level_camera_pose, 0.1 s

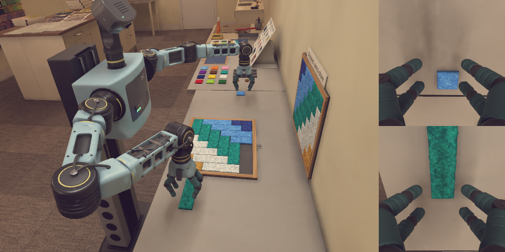R -60 646 631, 0 100 0, 98 0 -18, 51, tips 19 -34 131, 19 34 131, -19 34 131, -19 -34 131. L 262 645 1403, 0 100 0, -98 0 18, 52, tips 19 33 131, 19 -34 131, -19 -34 131, -19 33 131. Base. Camera 711, -4 53 85, 100 7 0
R485661408500600500598500482051t500500500i500500500m500500500r500500500 L566661601500600500402500518052t500500500i500500500m500500500r500500500 B500500500

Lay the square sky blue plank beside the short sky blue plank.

R485661409500600500598500482051m500499500 L566662602500600500402500518051m500499500 B489537500
